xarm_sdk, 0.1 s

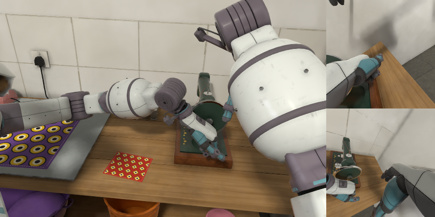R 738 -197 338, 0 0 -100, 100 0 0, 119, tips 21 -14 152, 30 130 154, 6 130 155. L 740 -73 84, -1 1 -100, -71 71 2, 0, tips 71 -123 96, 32 -64 100, 7 -61 93. Camera 205 -483 632, 58 66 -48, 76 -64 4
right.set_servo_cartesian([737.8, -197.4, 338.0, 180.0, 0.0, 90.0])
right.set_gripper_position(850)
right.move_thumb(21.3, -13.6, 151.9)
right.move_index(30.0, 129.6, 153.6)
right.move_middle(5.7, 130.3, 154.5)
left.set_servo_cartesian([739.9, -72.8, 83.8, 179.1, -0.2, -135.1])
left.set_gripper_position(0)
left.move_thumb(71.3, -122.9, 96.1)
left.move_index(31.9, -64.0, 99.6)
left.move_middle(7.2, -61.3, 93.1)

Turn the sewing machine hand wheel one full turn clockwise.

right.set_servo_cartesian([737.0, -197.2, 338.6, 179.9, 0.0, 90.0])
left.set_servo_cartesian([739.2, -72.7, 85.9, 179.8, -0.2, -135.1])
left.move_thumb(74.3, -121.9, 97.1)
left.move_index(31.9, -67.0, 107.6)
left.move_middle(7.2, -63.3, 100.1)
